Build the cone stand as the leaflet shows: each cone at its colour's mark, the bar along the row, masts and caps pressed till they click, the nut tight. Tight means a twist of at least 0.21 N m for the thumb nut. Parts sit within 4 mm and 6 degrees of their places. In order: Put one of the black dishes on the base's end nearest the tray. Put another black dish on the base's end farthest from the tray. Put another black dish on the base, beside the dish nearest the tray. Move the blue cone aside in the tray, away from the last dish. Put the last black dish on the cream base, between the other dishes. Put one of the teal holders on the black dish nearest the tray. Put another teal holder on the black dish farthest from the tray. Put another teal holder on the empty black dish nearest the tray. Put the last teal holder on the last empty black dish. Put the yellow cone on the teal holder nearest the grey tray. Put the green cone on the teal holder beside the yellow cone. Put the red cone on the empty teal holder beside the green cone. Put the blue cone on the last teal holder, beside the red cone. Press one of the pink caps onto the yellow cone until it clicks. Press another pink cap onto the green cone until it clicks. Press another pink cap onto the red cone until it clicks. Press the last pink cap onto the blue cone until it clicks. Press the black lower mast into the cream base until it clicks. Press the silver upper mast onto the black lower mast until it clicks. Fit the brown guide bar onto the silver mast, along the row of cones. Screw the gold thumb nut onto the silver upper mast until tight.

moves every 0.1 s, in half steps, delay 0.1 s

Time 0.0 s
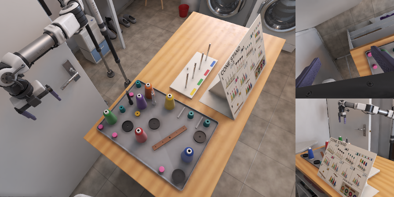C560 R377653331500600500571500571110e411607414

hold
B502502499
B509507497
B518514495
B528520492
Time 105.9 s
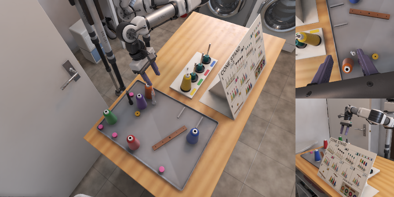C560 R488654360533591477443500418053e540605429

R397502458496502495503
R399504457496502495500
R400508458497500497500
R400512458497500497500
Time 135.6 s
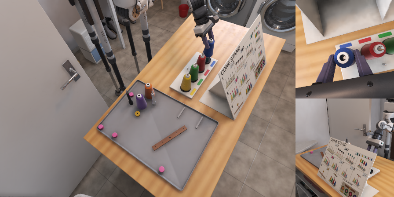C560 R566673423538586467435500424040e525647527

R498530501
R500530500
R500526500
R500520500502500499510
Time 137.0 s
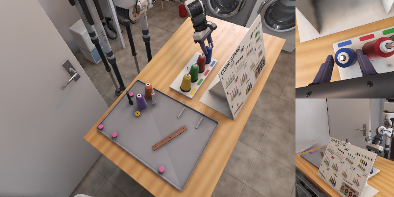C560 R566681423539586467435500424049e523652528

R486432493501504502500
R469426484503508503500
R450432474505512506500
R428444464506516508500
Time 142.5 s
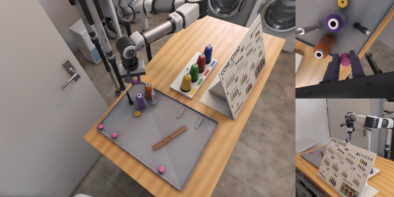C560 R469673373499600500401499487023e541615426

R590440506500474500500
R593446506500474500500
R597452508500472500500
R600458508502470499500
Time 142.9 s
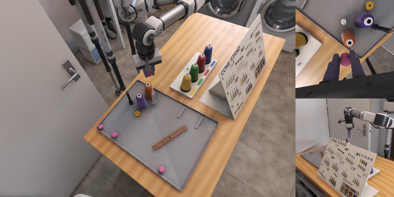C560 R487661374499600499405499468023e546611441

R603466508502468499500
R604474507502468499500
R607482507499468498500
R606492508499470498500e506508547
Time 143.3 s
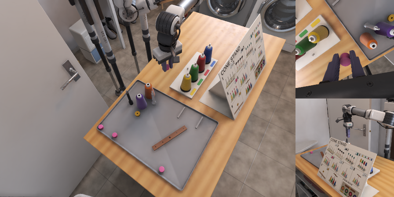C560 R509654376499600500415499448023e548609455

R597506508500472500500
R585522505500474500500
R562540503502482499500
R539550504500488497500
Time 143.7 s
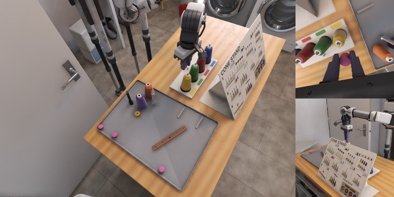C560 R528656377499600500427499432023e549612464

R517548502
R506534501
R500518500
hold
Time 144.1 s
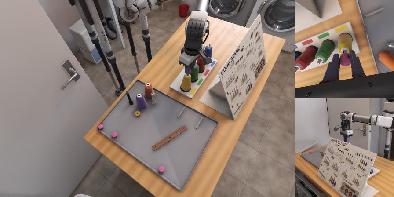C560 R532665377500600500429500430023e550616465

hold
hold
R500504500
R500508500
R500512500498500501500
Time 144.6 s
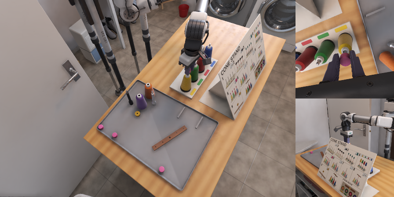C560 R531666377500600500429500430023e550616466

R502512499
R502514499
R500514500
R499518498
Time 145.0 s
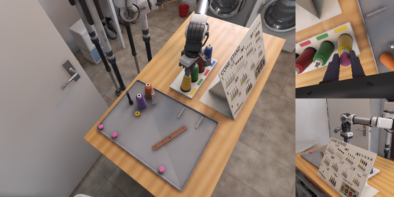C560 R532668377500600499429499430023e550618466

R500522500
R500522500
R500518500
R500518500
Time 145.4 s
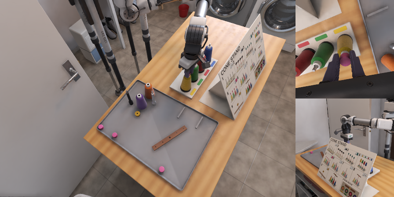C560 R531671377500600499429499430023e551619466

hold
R500508500
R500496500
R500494500
hold
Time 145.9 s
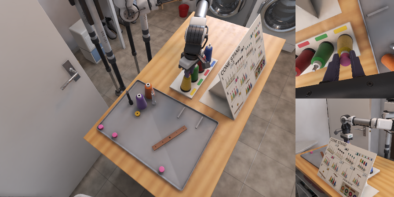C560 R531671377500600499429499430023e551619466

hold
R500494500500500500511
hold
hold
hold
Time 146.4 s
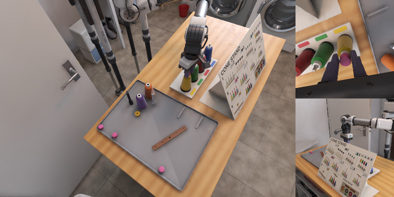C560 R532671377500600499429499430026e551619466

hold
hold
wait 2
R500488500
R496474498500502500500
